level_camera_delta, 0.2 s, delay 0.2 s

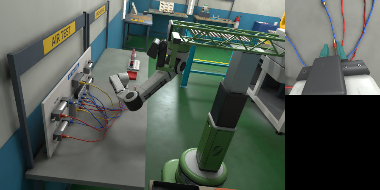R -71 867 1539, -8 86 50, 99 1 13, 28. Base. Camera 953, 6 49 87, 99 -12 0

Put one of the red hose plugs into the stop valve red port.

R498532508500510500500 B500500500
